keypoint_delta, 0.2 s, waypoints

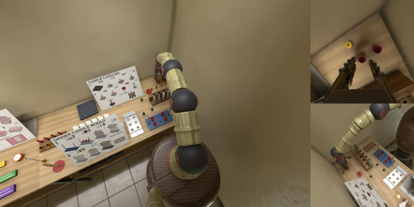R 44 986 846, 0 100 1, 100 0 -7, 46. Base. Camera 1853, 0 87 50, 100 0 0

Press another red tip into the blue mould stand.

R500499500
